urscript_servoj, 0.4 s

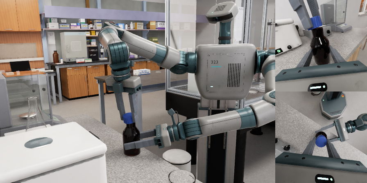R joints -50 128 41 91 -58 83 -134, 567 -429 1064, -19 8 -98, 36 93 0, 45. L joints 72 -9 -102 72 135 3 121, 560 -436 957, 12 -97 -21, -99 -12 0, 69. Torso joints 718. Camera 1419 -226 1351, -96 -19 -21, -19 98 -3
servoj([-0.8754, 2.2361, 0.7185, 1.5952, -1.0051, 1.4488, -2.3436]) # right
rq_move(165) # right
servoj([1.2651, -0.1627, -1.7794, 1.2642, 2.3547, 0.0458, 2.1146]) # left
rq_move(117) # left
set_torso([0.718])

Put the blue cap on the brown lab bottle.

servoj([-0.8940, 2.2049, 0.7618, 1.6386, -1.0472, 1.4545, -2.5217]) # right
rq_move(185) # right
rq_move(137) # left
